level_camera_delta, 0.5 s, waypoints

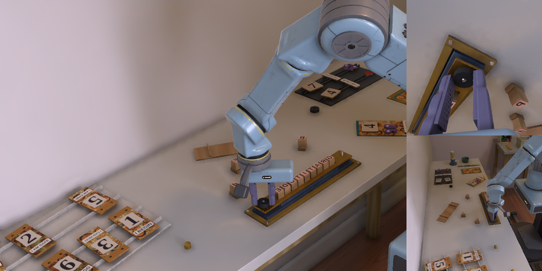R 33 746 1004, 0 100 0, -99 0 14, 24. Camera 788, -5 50 86, 99 11 0

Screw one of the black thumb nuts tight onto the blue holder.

R503502507501560501476
